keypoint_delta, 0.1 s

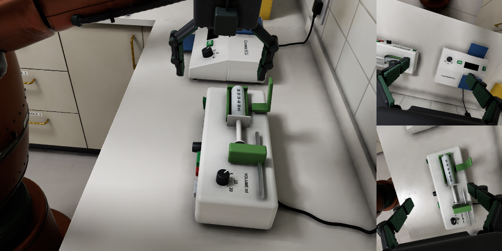R 65 332 530, 3 97 24, 100 -1 -9, 134. L 26 233 807, 0 100 0, 10 0 99, 138. Camera 549, 1 66 75, 100 -2 0

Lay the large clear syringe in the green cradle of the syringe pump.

R487493501495499501504500500 L501500500
